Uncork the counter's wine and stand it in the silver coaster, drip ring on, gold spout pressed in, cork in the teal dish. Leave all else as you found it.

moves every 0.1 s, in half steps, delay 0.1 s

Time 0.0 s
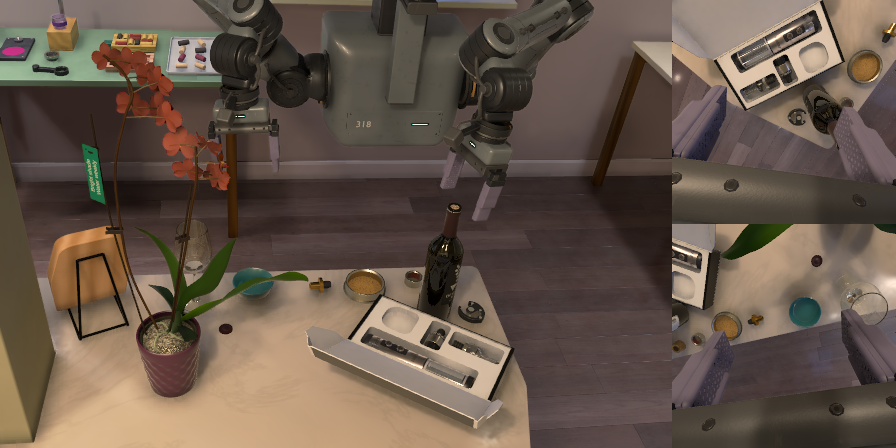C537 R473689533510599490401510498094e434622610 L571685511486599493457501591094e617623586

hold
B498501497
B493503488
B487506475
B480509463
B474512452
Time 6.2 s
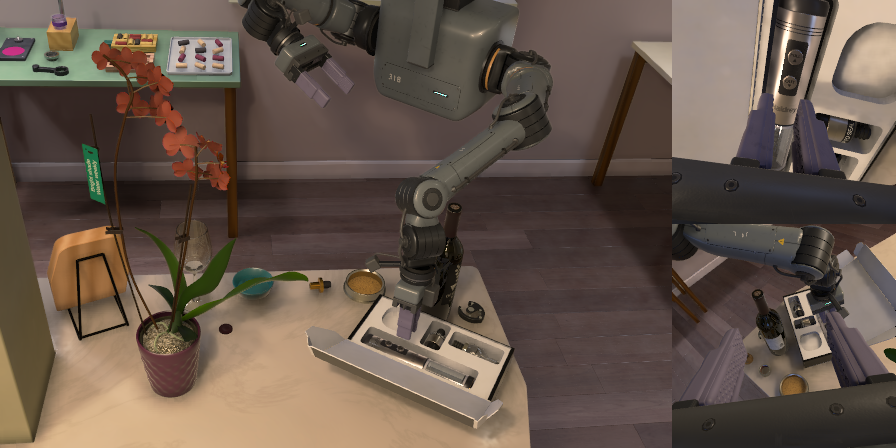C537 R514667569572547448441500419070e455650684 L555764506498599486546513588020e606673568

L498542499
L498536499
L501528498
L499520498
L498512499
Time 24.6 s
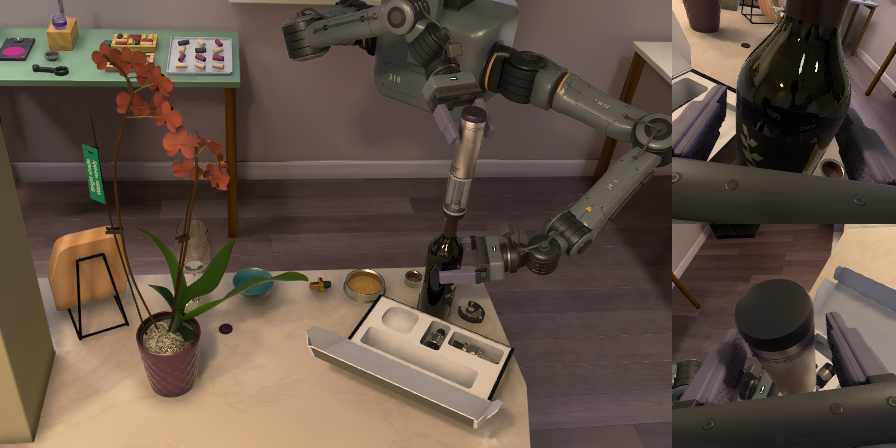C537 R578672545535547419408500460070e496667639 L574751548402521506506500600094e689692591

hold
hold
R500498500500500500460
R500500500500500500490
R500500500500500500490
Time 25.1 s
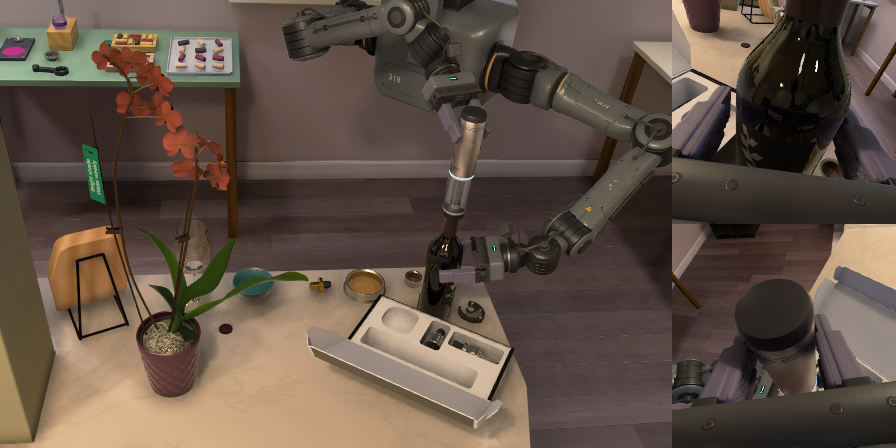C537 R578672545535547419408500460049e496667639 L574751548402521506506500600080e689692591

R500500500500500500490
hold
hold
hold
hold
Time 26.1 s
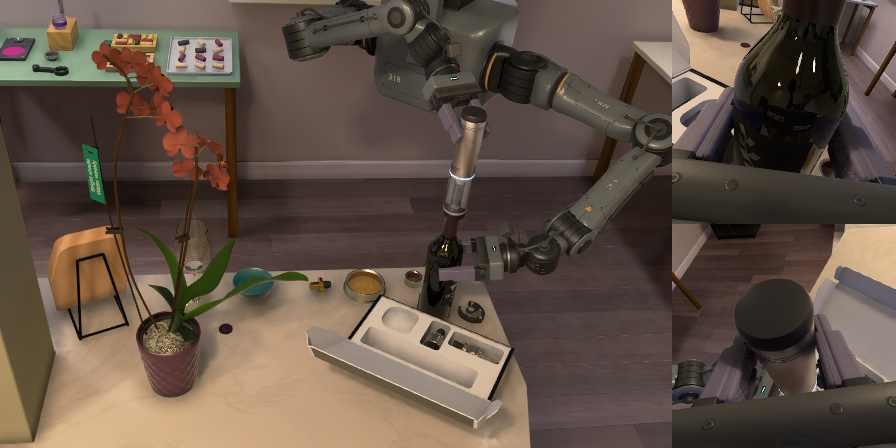C537 R578672545536546419408500460049e496667639 L574751548402521506506500600076e689692591

hold
hold
hold
hold
hold
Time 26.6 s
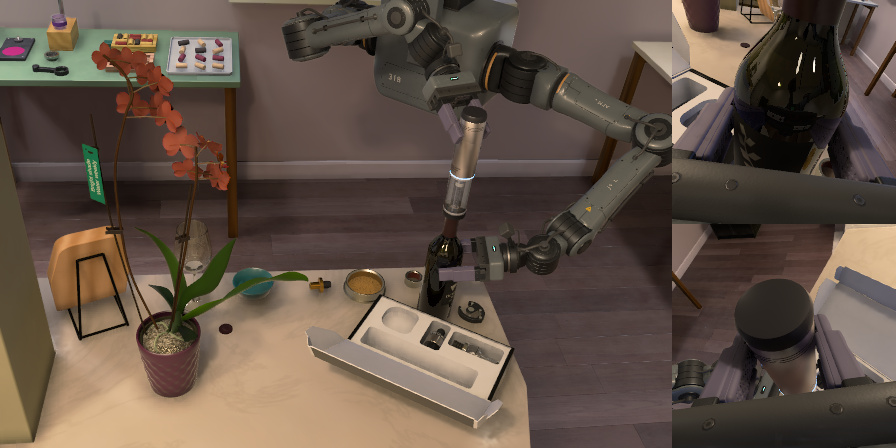C537 R578672545536546419408500460049e496667639 L574751548402521506506500600076e689692591

hold
hold
hold
hold
hold
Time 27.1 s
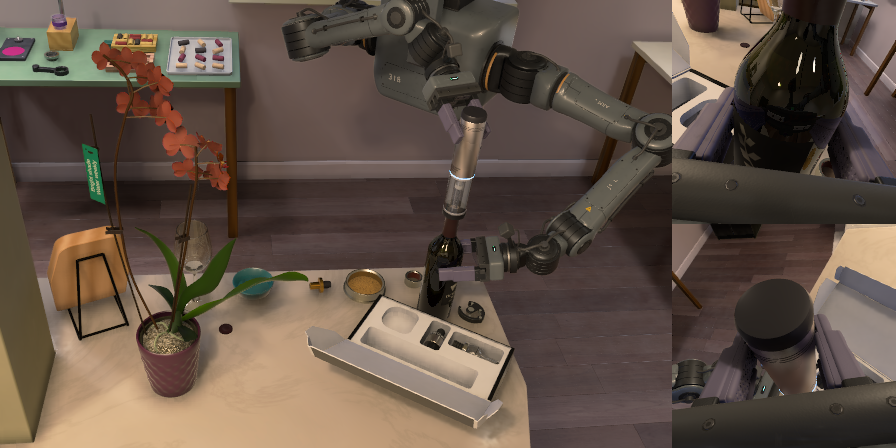C537 R578672545536546419409500460049e496667639 L574751548402521506506500600076e689692591

hold
hold
hold
hold
hold
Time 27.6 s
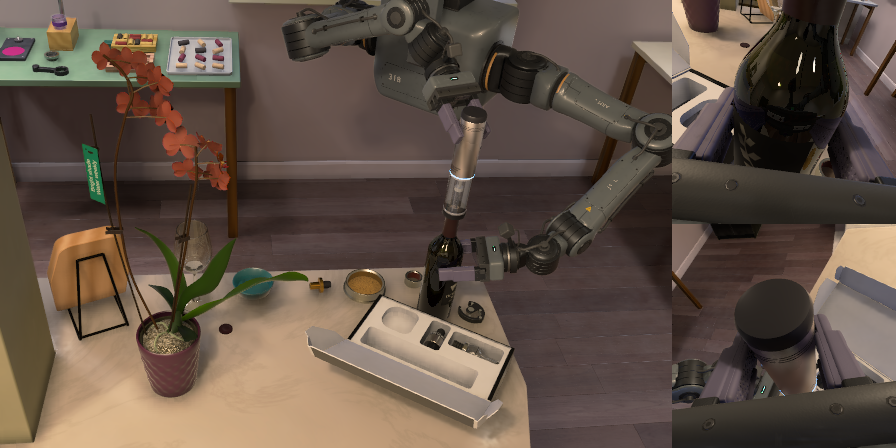C537 R578672545536546419409500460049e495667639 L574751548402521506506500600076e689692591

hold
hold
hold
hold
hold
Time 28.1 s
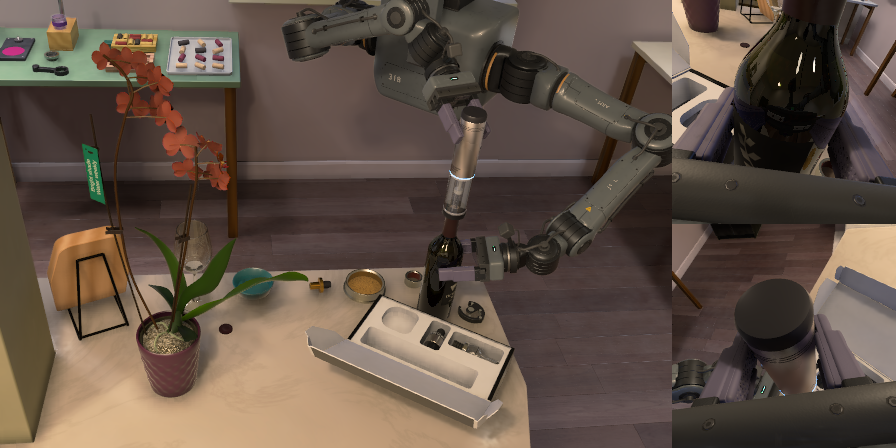C537 R578672545536546419409500460049e495667639 L574751548402521506506500600076e689692591

hold
hold
hold
hold
hold
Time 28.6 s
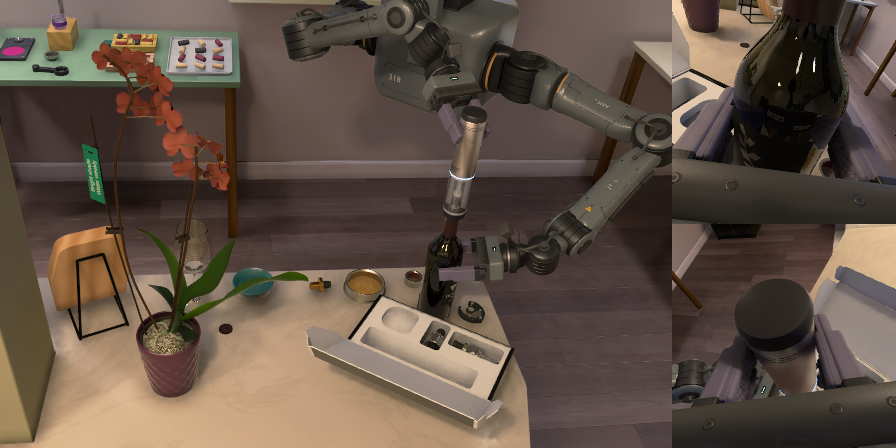C537 R578672545536546419409500460049e496667639 L574751548402521506506500600076e689692591

hold
hold
hold
hold
hold
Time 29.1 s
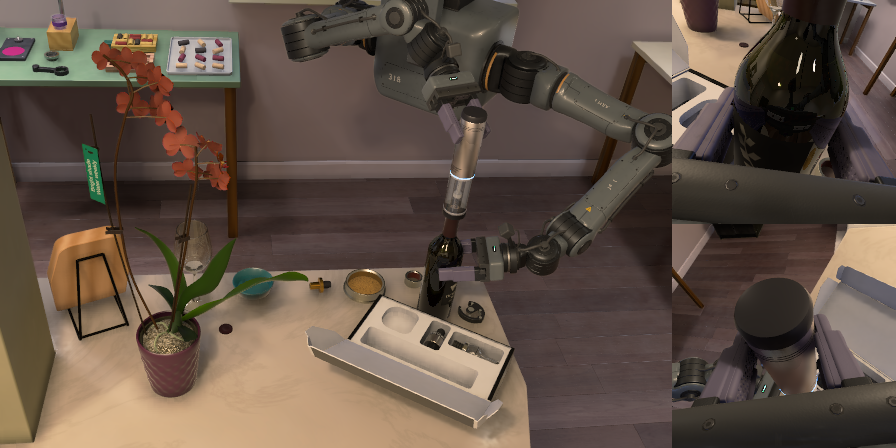C537 R578672546537546419409501459049e495668639 L574751548402521507507500600076e689692591

hold
hold
hold
hold
hold
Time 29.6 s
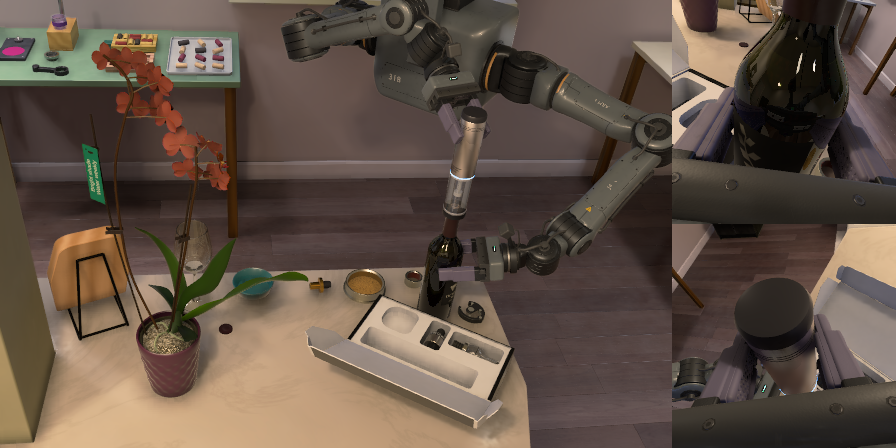C537 R578672546537546419409501459049e495668639 L574751548402521507507500600076e689692591

hold
hold
hold
hold
hold
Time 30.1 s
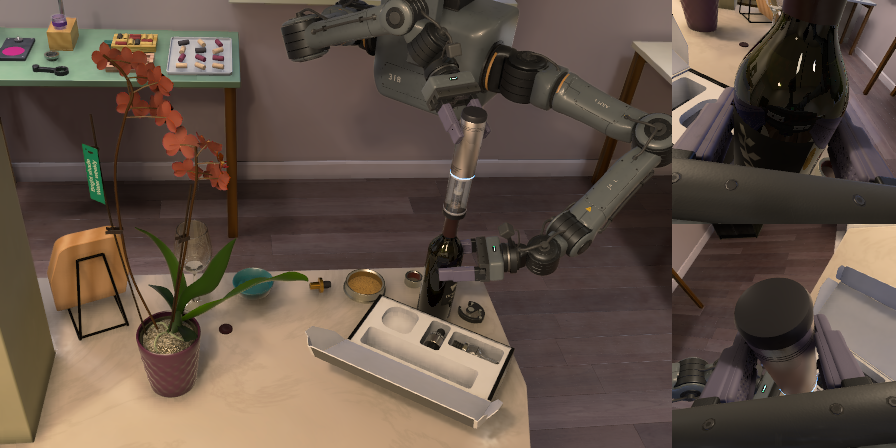C537 R578672546537546419409501459049e495668639 L574751548402521507507500600076e689692591

hold
hold
hold
hold
hold
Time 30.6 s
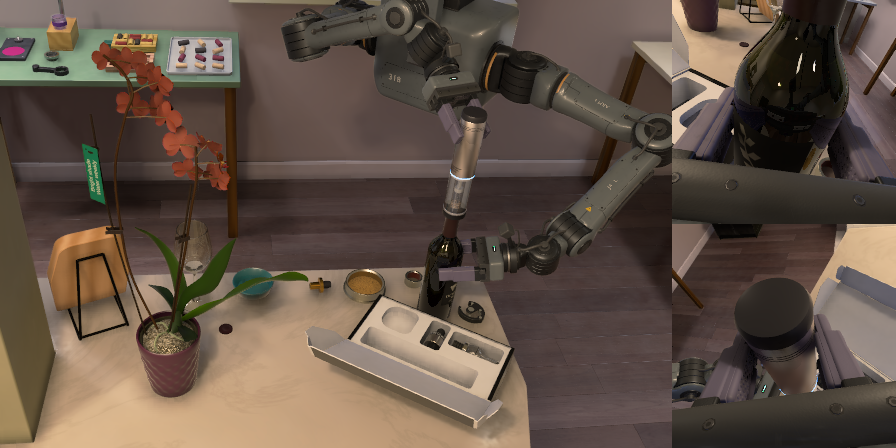C537 R578672545537546419409501459049e495668639 L574751548402521506507500600075e689692591

hold
hold
hold
hold
hold
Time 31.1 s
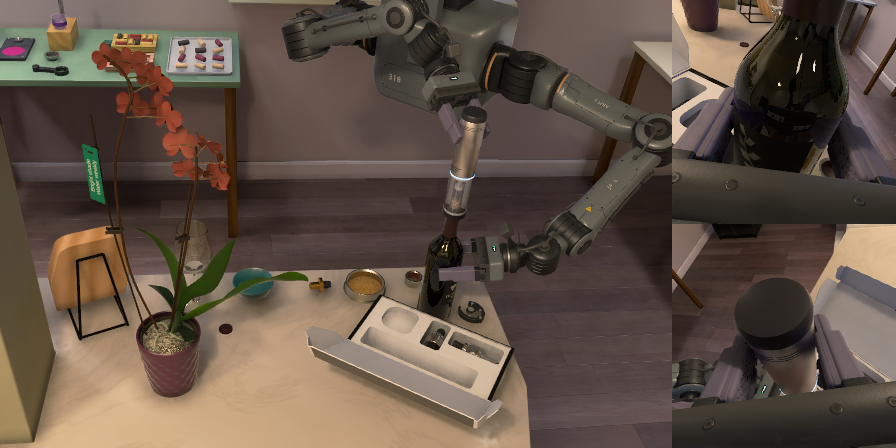C537 R578672545536546419409501459049e495668639 L574751548402521506506500600075e689692591

hold
hold
hold
hold
hold
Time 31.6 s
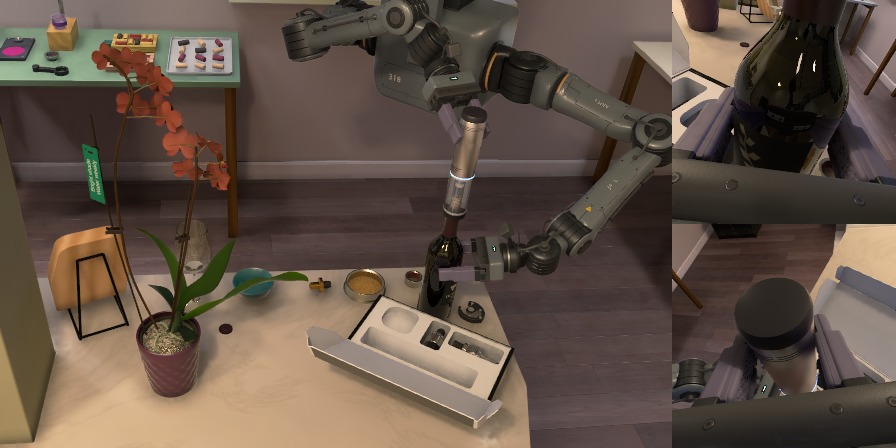C537 R578672545536546419409501459049e495668639 L574751548402521506506500600075e689692591

hold
hold
hold
hold
hold
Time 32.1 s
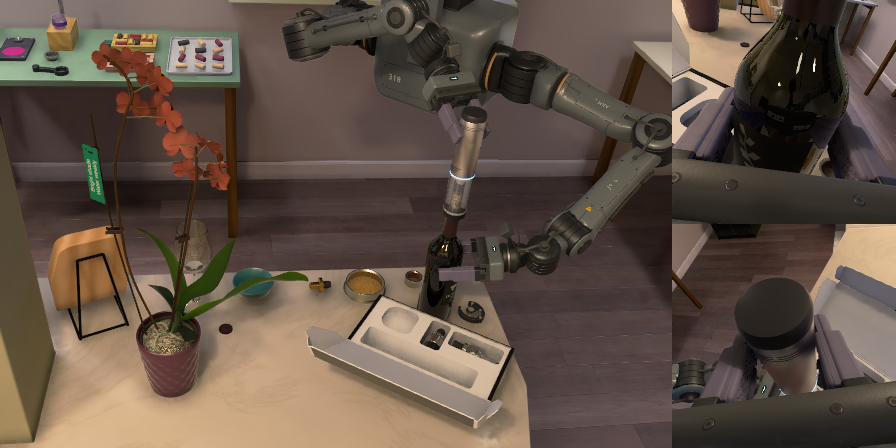C537 R578672545536546419409501460049e495668639 L574751548402521506506500600075e689692591

hold
hold
hold
hold
hold
